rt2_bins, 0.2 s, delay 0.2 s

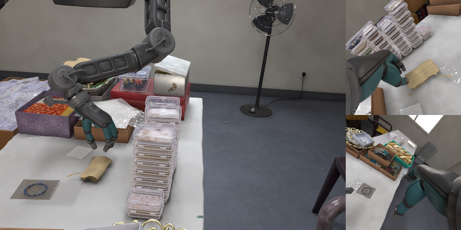R 605 -106 366, 0 0 -100, 100 0 0, 96, tips 15 -12 123, 21 106 124, 4 106 125, -13 107 122. L 529 151 65, 1 -1 -100, -13 -99 0, 22, tips 17 -37 125, 21 -74 125, 4 -73 125, -12 -74 122. Camera 1330 423 565, -90 -5 -43, -8 100 4

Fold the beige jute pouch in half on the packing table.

0 128 128 128 128 128 128 0 128 128 128 128 128 128 128 128 128 128 128 128 128 128 128 128 127 128 197 128 128 128 128 128 128 128 128 128 128 128 128
